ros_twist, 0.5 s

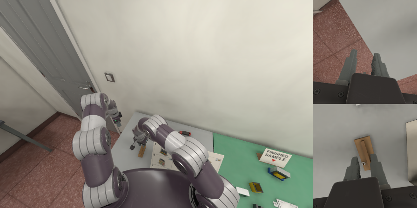R 368 144 79, 0 -1 -100, -28 -96 1, 23. L 494 352 171, 0 0 -100, -82 -57 0, 31. Base. Camera 24 8 905, 70 4 -71, 6 -100 0

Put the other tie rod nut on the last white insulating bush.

right_twist: {linear: {x: -0.026, y: 0.003, z: -0.027}, angular: {x: 0.00, y: 0.00, z: 0.13}}
right_gripper: {position: 0.023}
left_twist: {linear: {x: 0.000, y: 0.000, z: 0.000}, angular: {x: 0.00, y: 0.00, z: 0.00}}
left_gripper: {position: 0.031}
cmd_vel: {linear: {x: 0.000, y: 0.000}, angular: {z: 0.000}}
